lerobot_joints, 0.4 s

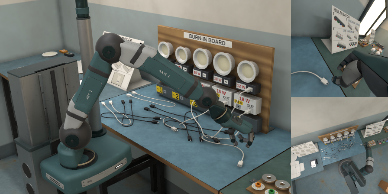R joints -42 20 106 13 25, 477 419 105, -10 26 -96, 92 38 0, 14, tips 15 26 124, 15 68 125, 6 43 74. Torso joints 473. Base. Camera 1127 -664 802, -67 64 -38, 70 71 -5
{"j1.pos": -42.4, "j2.pos": 20.2, "j3.pos": 106.5, "j4.pos": 13.3, "j5.pos": 25.3, "grip.pos": 15, "thumb_x.pos": 14.8, "thumb_y.pos": 26.3, "thumb_z.pos": 124.0, "index_x.pos": 15.0, "index_y.pos": 68.2, "index_z.pos": 125.3, "middle_x.pos": 5.9, "middle_y.pos": 43.2, "middle_z.pos": 74.0, "t1.pos": 473.4, "forward.pos": 0.0, "left.pos": 0.0, "turn_left.pos": 0.0}

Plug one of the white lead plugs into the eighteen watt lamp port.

{"j1.pos": -43.1, "j2.pos": 22.7, "j3.pos": 108.5, "j4.pos": 8.8, "j5.pos": 25.5, "grip.pos": 14, "thumb_x.pos": 14.9, "thumb_y.pos": 26.0, "thumb_z.pos": 123.9, "index_x.pos": 14.8, "index_y.pos": 67.7, "index_z.pos": 125.3, "middle_x.pos": 5.8, "middle_y.pos": 43.5, "middle_z.pos": 74.4, "t1.pos": 473.3, "forward.pos": -0.1, "left.pos": 0.0, "turn_left.pos": 0.0}
